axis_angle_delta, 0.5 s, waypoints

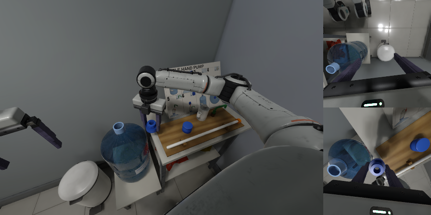R 462 -169 86, -1 0 -100, -77 -64 1, 59. L 504 248 155, 0 0 -100, 0 100 0, 128. Base. Head -30 41. Camera 143 -42 508, 65 -37 -66, -50 -87 0

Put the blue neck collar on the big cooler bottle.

right position: 7.0 10.3 1.7; rotation: 0.01 -0.01 1.00 42.7; gripper: 5.1
left position: 0.0 0.0 0.0
base: 0.0 0.0 0.0
head: 0.8 0.4
